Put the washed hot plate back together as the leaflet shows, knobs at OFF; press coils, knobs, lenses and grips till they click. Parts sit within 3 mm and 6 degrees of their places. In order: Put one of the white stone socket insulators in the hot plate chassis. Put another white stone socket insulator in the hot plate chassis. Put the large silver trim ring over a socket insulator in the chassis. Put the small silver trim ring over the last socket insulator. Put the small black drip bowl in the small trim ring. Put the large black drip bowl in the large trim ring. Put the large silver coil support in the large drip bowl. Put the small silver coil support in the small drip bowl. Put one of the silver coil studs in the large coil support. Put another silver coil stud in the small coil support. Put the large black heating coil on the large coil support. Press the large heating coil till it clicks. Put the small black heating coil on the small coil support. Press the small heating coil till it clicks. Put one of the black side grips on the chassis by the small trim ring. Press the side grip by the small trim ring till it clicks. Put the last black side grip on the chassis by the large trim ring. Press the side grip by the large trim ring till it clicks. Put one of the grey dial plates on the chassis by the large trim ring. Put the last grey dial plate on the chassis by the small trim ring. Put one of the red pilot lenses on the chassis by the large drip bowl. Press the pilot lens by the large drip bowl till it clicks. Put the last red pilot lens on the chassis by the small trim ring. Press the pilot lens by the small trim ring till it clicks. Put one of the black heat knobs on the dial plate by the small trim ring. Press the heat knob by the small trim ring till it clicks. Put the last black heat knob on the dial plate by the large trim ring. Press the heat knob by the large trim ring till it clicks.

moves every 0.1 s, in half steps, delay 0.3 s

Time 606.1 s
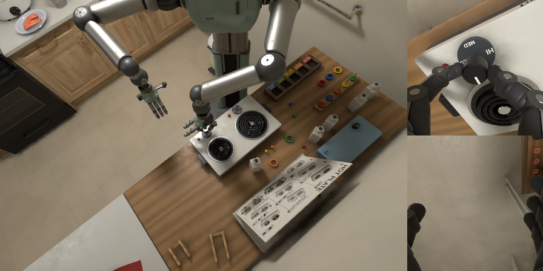C565 R399755405500600500552500414115t500433645i523566647m500566647r477566647e353658456 L461771376494600497599506512023t500521645i523397629m500481648r477397629e533667382

hold
hold
L499506502
L500512500
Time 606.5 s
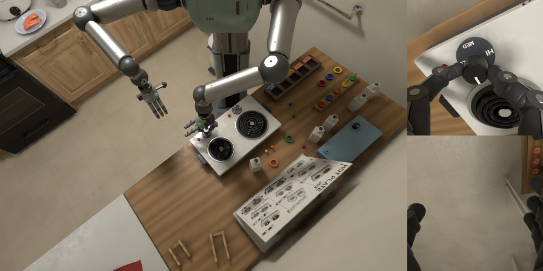C565 R399754405500600500552500414115t500433645i523566647m500566647r477566647e353658456 L462772376492600496599508512023t500521645i523397629m500481648r477397629e535668381

L502516501
L502516501
L502512501
hold
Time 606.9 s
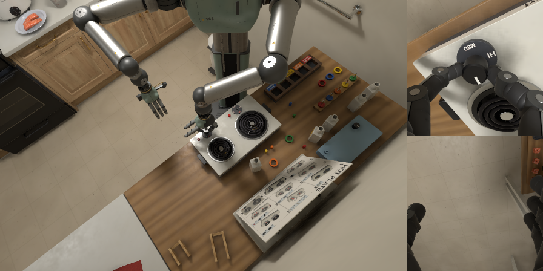C565 R399755405500600500552500414115t500433645i523566647m500566647r477566647e353658456 L461774376492600496599508512023t500521645i523397629m500481648r477397629e534670382

hold
Lt500506500m500493500
Lt500511500m500491500
Lt500514499
Lt500508500m500493500
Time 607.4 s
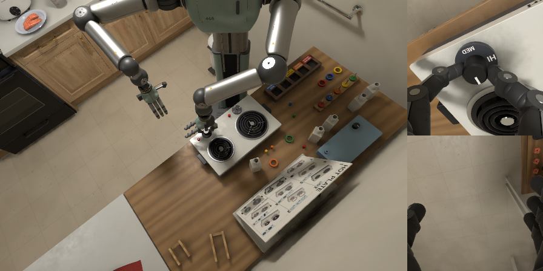C565 R399754405500600500552500414115t500433645i523566647m500566647r477566647e353658456 L461776376492600496599508512023t500522645i523397629m500480648r477397629e533671382

Lt500499500m500498499
Lt500494500m500500499
hold
hold
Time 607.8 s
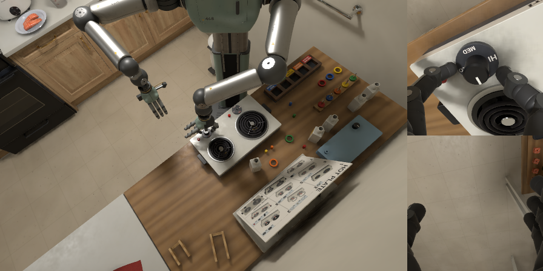C565 R399755405500600500552500414115t500433645i523566647m500566647r477566647e353658456 L461776376492600496599508512044t500533645i523397629m500471648r477397629e533671382

hold
hold
L503482502t500499500
L503468502
L501468498503500492500
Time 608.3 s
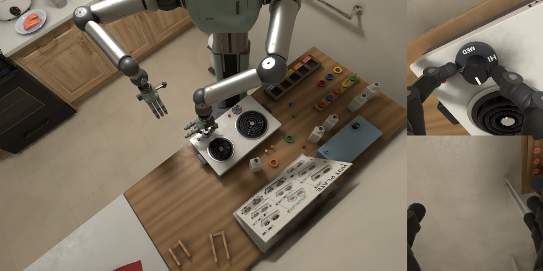C565 R399755405500600500552500414115t500433645i523566647m500566647r477566647e353658456 L461776376492600496599508512037t500527645i523397629m500472647r477397629e533671382

L498478499507500485500
L499490502507500488500e461486510
L500496503
hold
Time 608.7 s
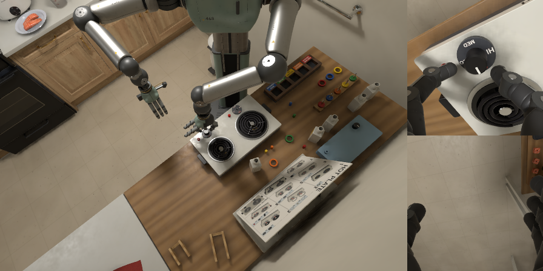C565 R400754405500600500552500414115t500433645i523566647m500566647r477566647e353658456 L461771375497600499599503512037t500527645i523397629m500472647r477397629e530667383

hold
hold
hold
Lt500481500m500513501
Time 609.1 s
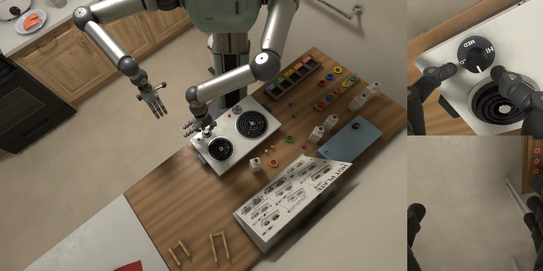C565 R399755405500600500552500414115t500433645i523566647m500566647r477566647e353658456 L461770375500600500599500512037t500527645i523397629m500472647r477397629e528666383

Lt500480499m500515500
Lm500516498
Lt500491498m500515496
hold
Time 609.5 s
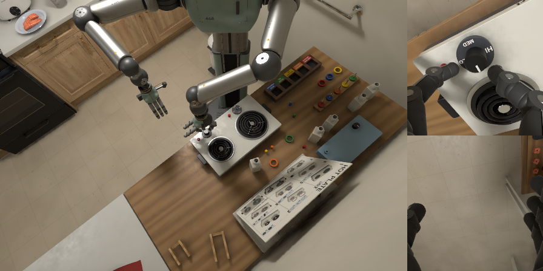C565 R399755405500600500552500414115t500433645i523566647m500566647r477566647e353658456 L461770375500600500599500512017t500515645i523397629m500481648r477397629e528666383

hold
hold
hold
hold
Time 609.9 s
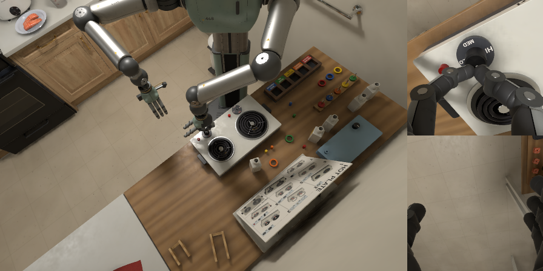C565 R399755405500600500552500414115t500433645i523566647m500566647r477566647e353658456 L461770375500600500599500512000t500508644i523397629m500493645r477397629e528666383

L503508502
L503518502
L502520501
L502520501t500498500
L503528502
L503534502m500503500
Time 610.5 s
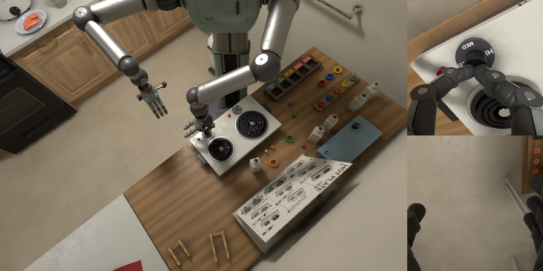C565 R399754405500600500552500414115t500433645i523566647m500566647r477566647e353658456 L461772375500600500599500512000t500507643i523397629m500493645r477397629e527667383

Lt500499502m500506499
L502532501t500499503m500510499
Lt500499504m500513499
Lt500499504m500513498
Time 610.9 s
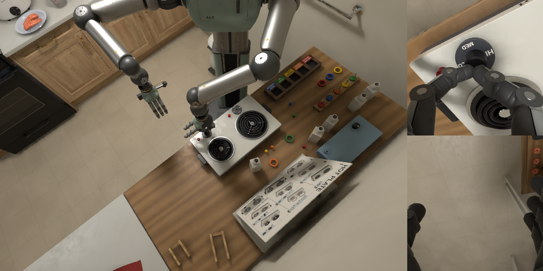C565 R400754406500600499552500414115t500433645i523566647m500566647r477566647e353658455 L461773375500600500599500512000t500506642i523397629m500492644r477397629e527668384

L504532501m500515496
L506514502500498503500m500509496
L506498502499498504500m500504497
L506494502499498504500m500503496
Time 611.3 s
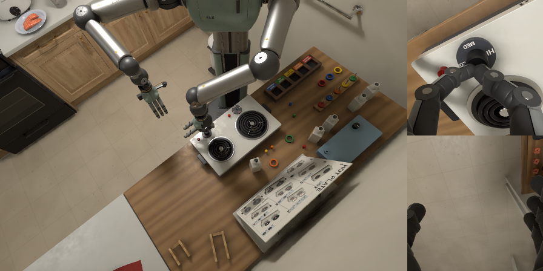C565 R399754406500600500552500414115t500433645i523566647m500566647r477566647e353658455 L461772375500600500599500512000t500507645i523397629m500494647r477397629e526668384

Lt500498501m500503497
L503496505
hold
hold
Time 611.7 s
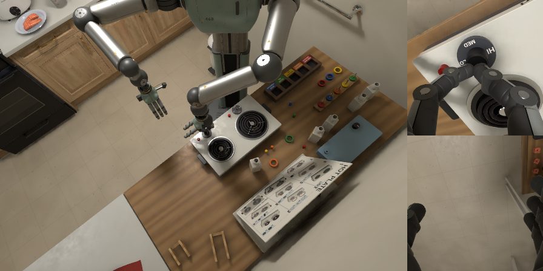C565 R399755405500600500552500414115t500433645i523566647m500566647r477566647e353658456 L461772375498600500599502513000t500506647i523397629m500492646r477397629e530667383

hold
Lt500518499m500487500
Lt500516498
Lt500517497m500486500
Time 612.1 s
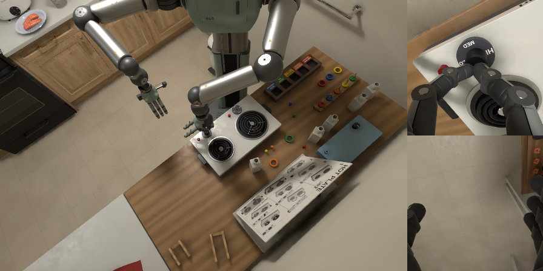C565 R399754405500600500552500414115t500433645i523566647m500566647r477566647e353658456 L461771376498600500599502513000t500506648i523397629m500491647r477397629e530667383

Lt500512498m500490500
hold
hold
hold
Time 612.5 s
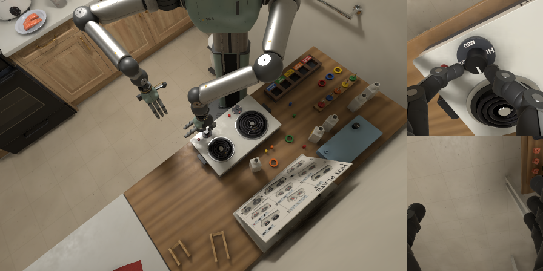C565 R399754405500600500552500414115t500433645i523566647m500566647r477566647e353658456 L461771375498600500599502513025t500522646i523397629m500479646r477397629e530667383

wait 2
L502508501
L503518500
L504524501501500498500
L503520502
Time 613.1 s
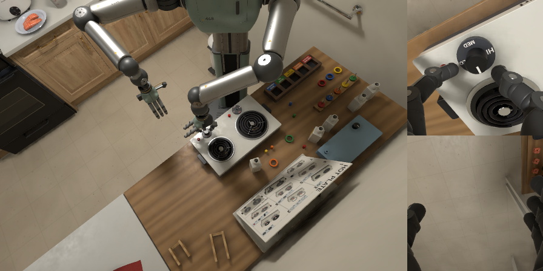C565 R399754405500600500552500414115t500433645i523566647m500566647r477566647e353658456 L461771375498600500599503513036t500528645i523397629m500474646r477397629e529668383

L503512502
hold
hold
hold
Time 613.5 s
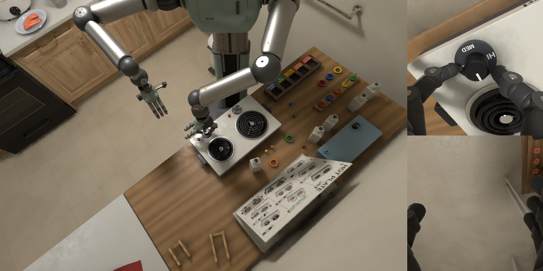C565 R399754405500600500552500414115t500433645i523566647m500566647r477566647e353658456 L461776375498600500599502513036t500528645i523397629m500474646r477397629e528670383

L502498501t500494500m500508501
hold
Lm500509500
Lt500496500
Lt500495499m500507498
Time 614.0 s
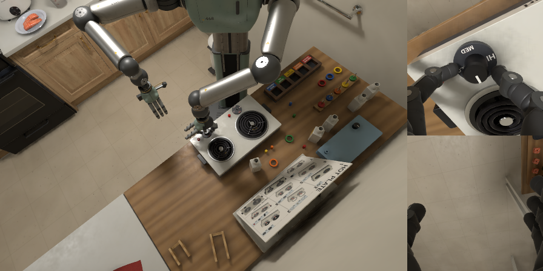C565 R399754405500600500552500414115t500433645i523566647m500566647r477566647e353658456 L461776375498600500599502513031t500525645i523397629m500477647r477397629e528671383

Lt500493498m500509497
Lt500491497m500512496
Lt500490497m500514496
Lt500489496m500514495
Lt500488496m500514495
hold
hold
L503494502
L503492502
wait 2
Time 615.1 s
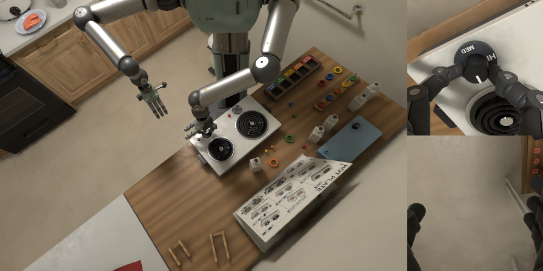C565 R399755405500600500552500414115t500433645i523566647m500566647r477566647e353658456 L461776375498600500599502513023t500522645i523397629m500481647r477397629e528670383

Lt500508500m500492500
Lt500514499
L500494503t500515499m500492499
Lt500508500m500494500
Lt500499500m500499500
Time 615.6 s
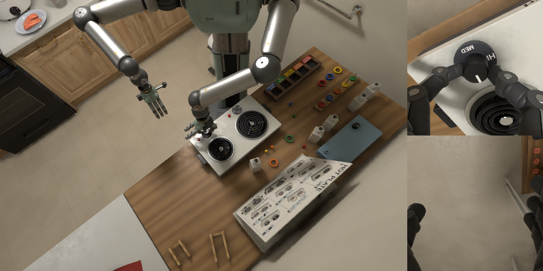C565 R399754405500600500552500414115t500433645i523566647m500566647r477566647e353658456 L461776375498600500599502513028t500525645i523397629m500478647r477397629e529670383

Lt500494501m500501500
Lt500494500
hold
hold
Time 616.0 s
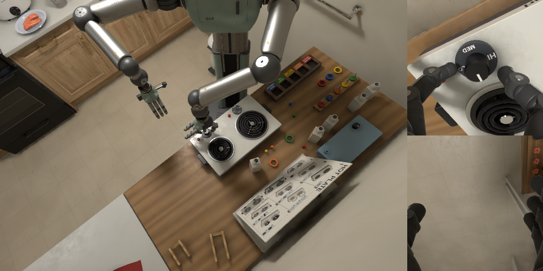C565 R399755405500600500552500414115t500433645i523566647m500566647r477566647e353658456 L461776375498600500599502513043t500533645i523397629m500472647r477397629e528670383

hold
L503460502t500499500
L510424500e517448491
L542422495499508502500
L582444493500518500500
